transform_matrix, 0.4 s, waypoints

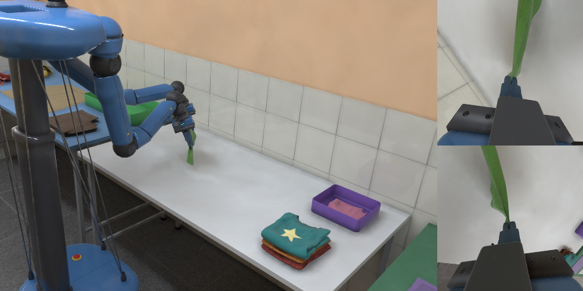R 493 -256 156, 24 -25 -94, 65 -68 34, 2. L 662 -96 137, 24 -25 -94, -64 69 -34, 2. Base. Camera -817 -1533 953, 70 59 -40, 66 -75 5
right matrix: 0.724 0.648 0.236 0.493 0.690 -0.680 -0.249 -0.256 -0.001 0.343 -0.939 0.156; gripper: 0.002
left matrix: -0.731 -0.640 0.236 0.662 -0.682 0.687 -0.251 -0.096 -0.002 -0.344 -0.939 0.137; gripper: 0.002
base: 0.000 0.000 0.000

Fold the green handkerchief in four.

right matrix: 0.746 0.617 0.250 0.482 0.666 -0.693 -0.278 -0.243 0.001 0.373 -0.928 0.140; gripper: 0.001
left matrix: -0.749 -0.614 0.249 0.659 -0.662 0.698 -0.272 -0.087 -0.007 -0.369 -0.930 0.125
